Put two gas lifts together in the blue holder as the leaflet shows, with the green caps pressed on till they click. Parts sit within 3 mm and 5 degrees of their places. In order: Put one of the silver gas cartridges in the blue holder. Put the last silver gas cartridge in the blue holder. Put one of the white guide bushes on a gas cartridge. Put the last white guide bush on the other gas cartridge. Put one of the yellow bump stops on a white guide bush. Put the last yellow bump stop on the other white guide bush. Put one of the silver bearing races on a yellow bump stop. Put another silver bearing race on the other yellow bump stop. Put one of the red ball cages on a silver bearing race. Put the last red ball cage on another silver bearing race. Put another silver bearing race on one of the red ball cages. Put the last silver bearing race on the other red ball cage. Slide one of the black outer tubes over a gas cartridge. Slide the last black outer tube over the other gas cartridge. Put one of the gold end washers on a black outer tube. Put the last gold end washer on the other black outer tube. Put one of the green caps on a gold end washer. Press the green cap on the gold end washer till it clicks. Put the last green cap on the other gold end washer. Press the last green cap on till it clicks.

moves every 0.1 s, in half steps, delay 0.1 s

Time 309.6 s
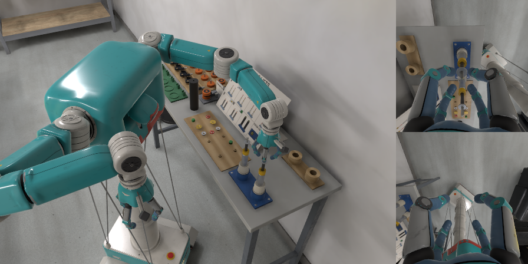C541 R463668369501600500408501540062t500462623i538500623m500538623r462500623e394623347 L562712456500600499466499406035t500524623i524500623m500476623r476500623e527650521

hold
L497496501t500503501i504500501m500498501r496500501
Lt500514504i515500503m500486504r485500503
Lt500529504i541500502m500469504r459500502
Lt500538501i558500492m500458500r442500492
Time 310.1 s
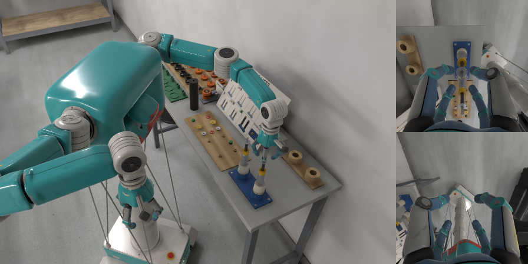C541 R463668369501600500408501540062t500462623i538500623m500538623r462500623e394623347 L562712457500600499466499406048t500531626i531500625m500470626r469500625e527650521

Lt500535497i552500487m500463496r447500487
hold
Lt500512497i515500491r484500491
Li510500493r489500492
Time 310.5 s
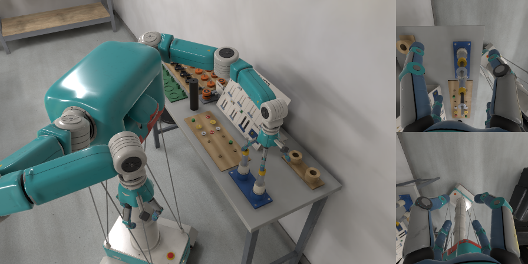C541 R463668369501600500408501540062t500462623i538500623m500538623r462500623e394623347 L562712457500600499466499406126t500570624i586500616m500430624r413500616e527650521

Lt500502499i507500495r492500494
L496494511500498500500t500491500i507500495m500508500
L487488529500496500500t500488500m500512500
L476484553500494500500t500489500m500512500
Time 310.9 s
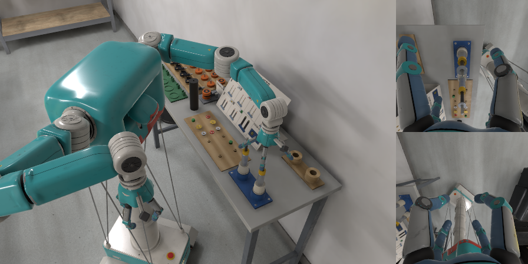C541 R463668369501600500408501540062t500462623i538500623m500538623r462500623e394623347 L562712458500600499467499406123t500568624i595500609m500432624r404500609e528650522

L464484576500490500500t500491499m500510499
L453488587500488500500t500494499m500511499
L448498590499486502500t500495500m500511500
L447512587501486503500t500495500m500512500e503490597
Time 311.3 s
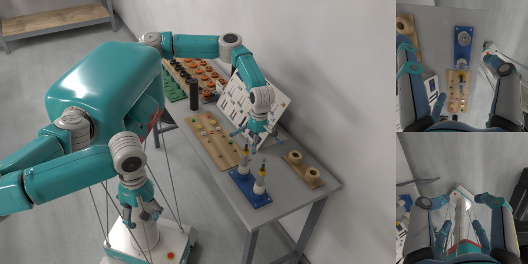C541 R463668369501600500408501540062t500462623i538500623m500538623r462500623e394623347 L554709474501600499474499403097t500557623i596500608m500446623r404500609e533646542

L447522585502484501500t500493500m500513497e497494589
L448530583500484500500t500492500m500512495e492500585
L451538582499484502500t500492500m500512491
L453546581501484503500t500492499m500513490
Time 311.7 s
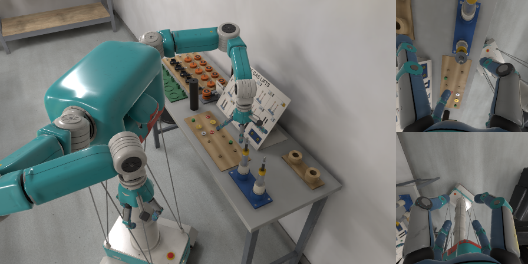C541 R463668369501600500408501540062t500462623i538500623m500538623r462500623e394623347 L543715493501600499486499401075t500549623i596500608m500461620r404500609e532645562

L458548578502484501500t500493498m500512493
L461554577500484500500t500492494m500506496
L465556579500484500500t500490492m500503499
L467558577500484500500t500488490m500503499
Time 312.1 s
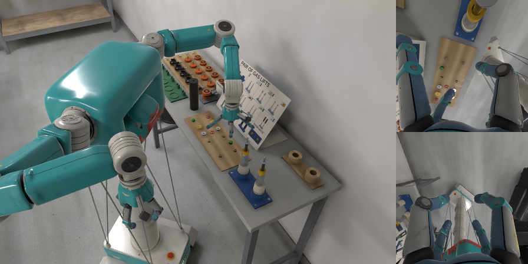C541 R463668369501600500408501540062t500462623i538500623m500538623r462500623e394623347 L534727510501600499498499400054t500539620i596500608m500472611r404500609e529649577

L470560576500484500500t500489493
L472562575500484500500t500491496
L474564576500484500500t500503503i499500501m500503499r501500500
L478564577500484500500t500506502i499500500m500501500r500500499
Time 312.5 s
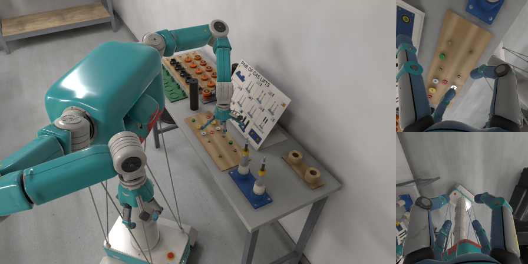C541 R463668369501600500408501540062t500462623i538500623m500538623r462500623e394623347 L528741527501600499511499401038t500526612i596500608m500475611r404500609e522654591

L478562577500484500500t500501499
L478562577500486500500t500496497i501500499
L478562577500486500500i502500498e470510536
L481558574500488500500
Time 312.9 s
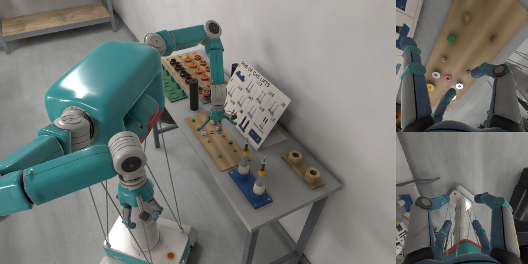C541 R463668369501600500408501540062t500462623i538500623m500538623r462500623e394623347 L523755544500600499522499402039t500528612i593500611m500476611r407500612e514658601

L483552568500490500500t500497499i503500497r498500498
L484540554500492500500t500498500
L488526538500494500500i502500498r498500498
L492516523500496500500r498500498
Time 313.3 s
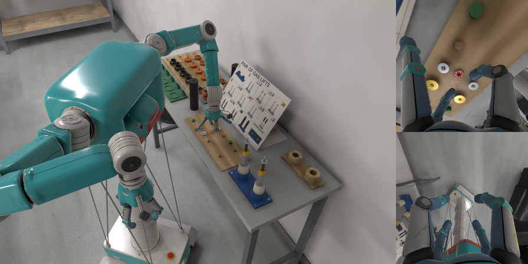C541 R463668369501600500408501540062t500462623i538500623m500538623r462500623e394623347 L520766557500600499529499404036t500525611i594500611m500476611r408500612e509660607

L496506511r498500498
Li502500498
hold
Li502500498r496500497
Li502500498
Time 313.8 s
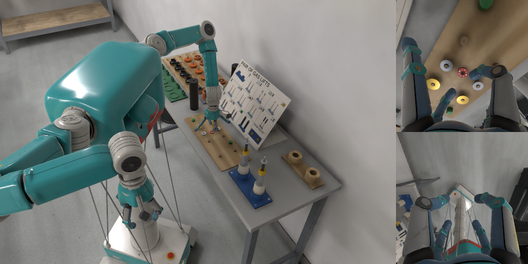C541 R463668369501600500408501540062t500462623i538500623m500538623r462500623e394623347 L519768559500600499530499405036t500525611i592500612m500476611r410500614e507661608

Li504500496
Lr497500497
Lr497500497
Lr497500497
Lr498500498
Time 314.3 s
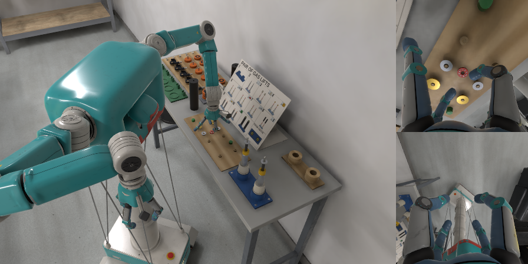C541 R463668369501600500408501540062t500462623i538500623m500538623r462500623e394623347 L519768559500600499530499405036t500525611i592500612m500476611r407500612e507661608

L498504499500504500500
L498516499500510500500
L498524499500512500500r498500498
L498528499500512500500r498500498
L500526500500510500500r498500498
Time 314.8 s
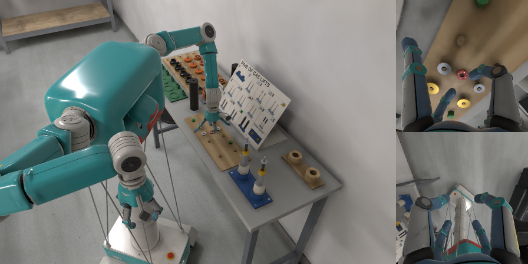C541 R463668369501600500408501540062t500462623i538500623m500538623r462500623e394623347 L519771559500600499525499403036t500525611i592500612m500476611r408500612e508663607

L500522500
L500516500
L498506499
Lr496500497
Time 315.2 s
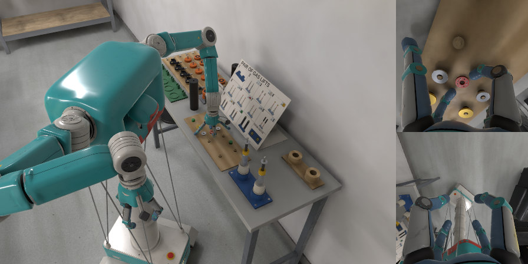C541 R463668369501600500408501540062t500462623i538500623m500538623r462500623e394623347 L519776559500600499520499402036t500525611i592500612m500476611r410500614e509667605

Lt500496500m500504500r494500495
Lt500495500m500505500
Lt500495500
Lt500496500m500505500
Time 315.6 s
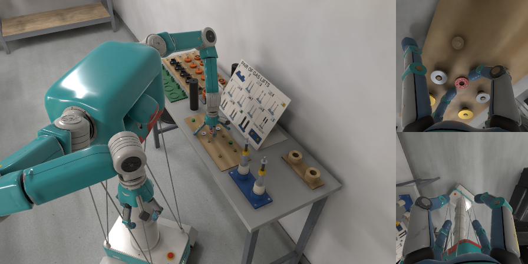C541 R463668369501600500408501540062t500462623i538500623m500538623r462500623e394623347 L519777559500600499521499402031t500522611i592500612m500478611r406500610e509667605

Lt500497500m500505500
Lt500497500m500505500
Lt500496500m500505500
Lt500496500m500505500
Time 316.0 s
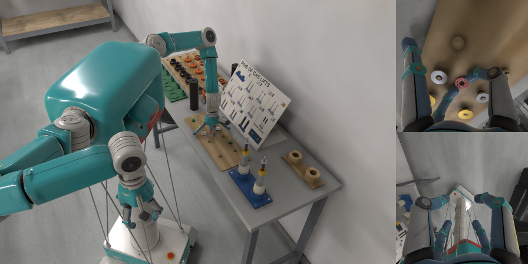C541 R463668369501600500408501540062t500462623i538500623m500538623r462500623e394623347 L519777559500600499521499402022t500518611i592500612m500483611r404500609e509667605

Lt500500499m500502499
Lt500497497i503500498m500506496r501500501
Li501500499r503500503
Lt500496498i499500500m500506497r504500503
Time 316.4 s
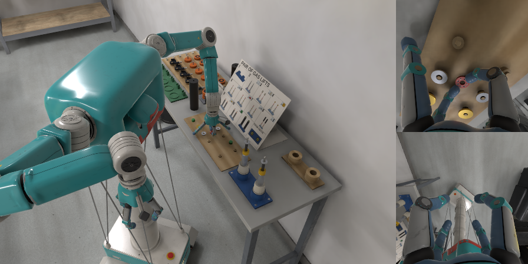C541 R463668369501600500408501540062t500462623i538500623m500538623r462500623e394623347 L519776559500600499521499402018t500517611i593500611m500485611r404500609e509667605

Li498500502r504500503
Lt500495498i495500504m500507497r504500503
Lt500495497i495500504m500508495r505500504
hold
L499492502t500494496i496500503m500510494r506500504
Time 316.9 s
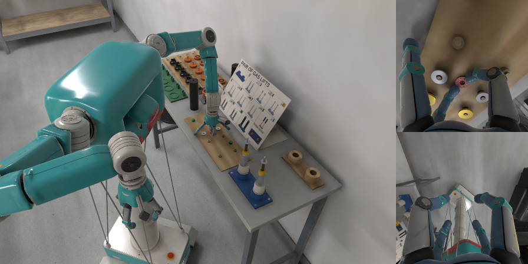C541 R463668369501600500408501540062t500462623i538500623m500538623r462500623e394623347 L519776559500600499521499402018t500517611i590500614m500485611r409500613e509667605

L500480500t500493496i496500503
L504460495i496500503m500511493r505500503
L509444488i498500501r506500503
L522432470
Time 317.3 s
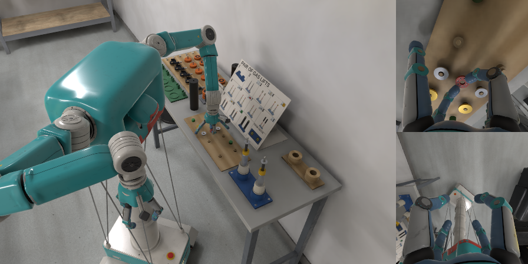C541 R463668369501600500408501540062t500462623i538500623m500538623r462500623e394623347 L519772558500600499521499402018t500517611i585500617m500485611r415500617e508664606

L534426453500498500500r506500503e523460483
L545426440r506500503e533466469
L550432433500498500500e531480467
L551438431500498500500e533484461
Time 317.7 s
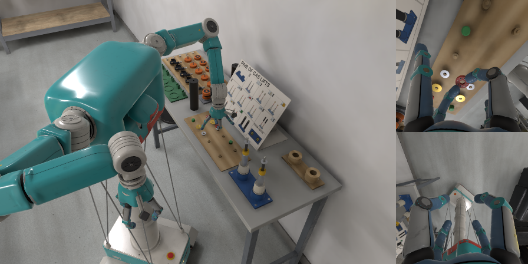C541 R463668369501600500408501540062t500462623i538500623m500538623r462500623e394623347 L526757549501600499521499402018t500517612i581500620m500485611r421500620e513656604

L551440429500496500500e535486455
L550442427
L549444424502498501500
L547444424500498500500
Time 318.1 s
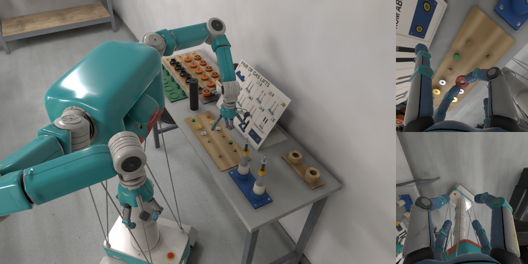C541 R463668369501600500408501540062t500462623i538500623m500538623r462500623e394623347 L538744534500600499523499403018t500517612i581500620m500485611r424500622e520653594

L546444421500498500500
L544446420500496500500
L542446420
L538446418
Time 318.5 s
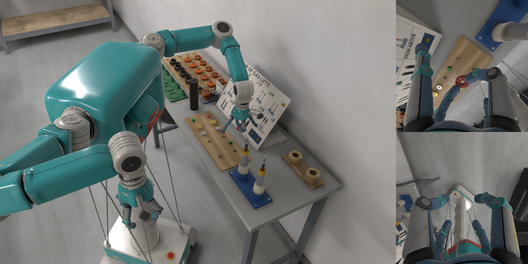C541 R463668369501600500408501540062t500462623i538500623m500538623r462500623e394623347 L548733516500600499525499403018t500517612i581500620m500485611r424500622e527651581

L535448415501498498500
L532450414499496497500
L529450410
L524452406500498500500
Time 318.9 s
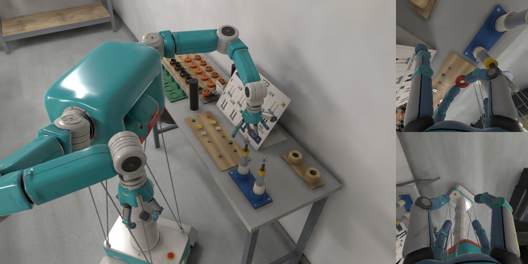C541 R463668369501600500408501540062t500462623i538500623m500538623r462500623e394623347 L556722498500600499527499404018t500517612i581500620m500485611r424500622e532649564

L520458405500498500500
L514462403
L510468403500498500500
L508474409501496498500
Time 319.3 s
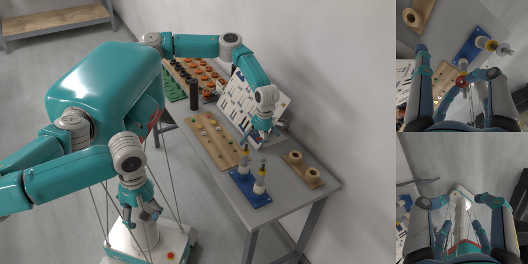C541 R463668369501600500408501540062t500462623i538500623m500538623r462500623e394623347 L561713477500600499528499404018t500517612i581500620m500485611r424500622e533648544

L506482419499498497500
L503488439
L501492462
L501494481
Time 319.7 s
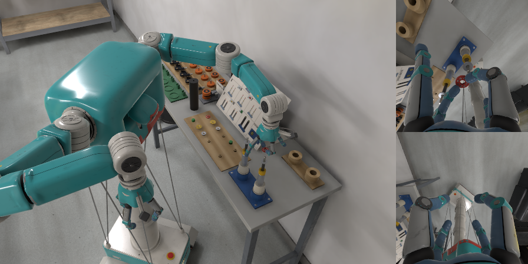C541 R463668369501600500408501540062t500462623i538500623m500538623r462500623e394623347 L562709459500600499530499405018t500517612i581500620m500485611r424500622e529648524

L499496491
hold
hold
L499498502500498500500
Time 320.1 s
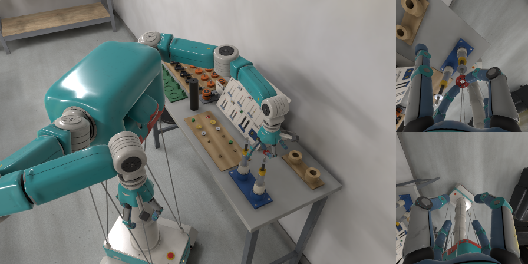C541 R463668369501600500408501540062t500462623i538500623m500538623r462500623e394623347 L563709456500600499530499405018t500517612i581500620m500485611r424500622e527648520

hold
hold
hold
L497512503
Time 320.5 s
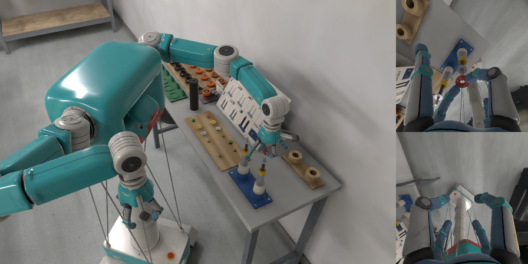C541 R463668369501600500408501540062t500462623i538500623m500538623r462500623e394623347 L563709457500600499530499405018t500517612i581500620m500485611r424500622e527648520

L498524506
L499526504
L497522501
L498524499
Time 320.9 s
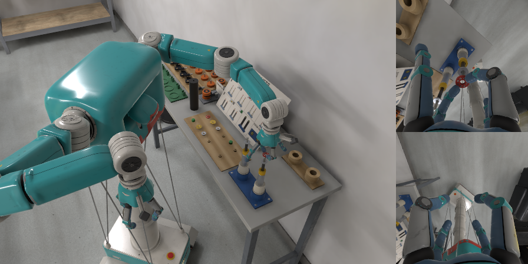C541 R463668369501600500408501540062t500462623i538500623m500538623r462500623e394623347 L563713457500600499531499405018t500517612i581500620m500485611r424500622e528650521

L500526500
L499522502
L497516501
L497508501
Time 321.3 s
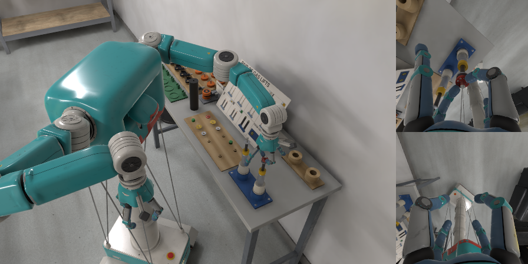C541 R463668369501600500408501540062t500462623i538500623m500538623r462500623e394623347 L563719457500600499531499405018t500517612i581500620m500485611r424500622e527654520

hold
Lt500492495m500510494
hold
hold
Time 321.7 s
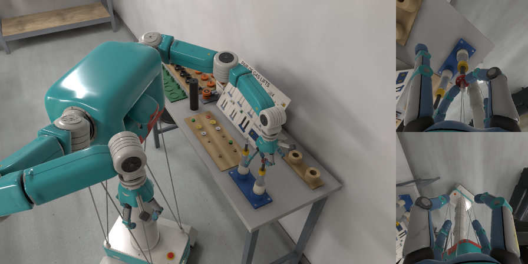C541 R463668369501600500408501540062t500462623i538500623m500538623r462500623e394623347 L562720457500600499531499405018t500517612i581500620m500485611r424500622e527654520

Lt500496498i502500499m500506497
Lt500501500i501500500m500501500
Lt500502500m500499500
Lt500503500m500497500
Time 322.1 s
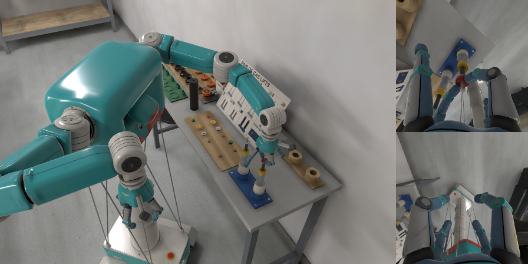C541 R463668369501600500408501540062t500462623i538500623m500538623r462500623e394623347 L562720457500600499531499405018t500517612i581500620m500485611r424500622e527654520

Lt500505500i502500499m500494500r497500499
Lt500507500i508500494m500491500r489500494
Lt500505500r488500493
Li510500492r486500491
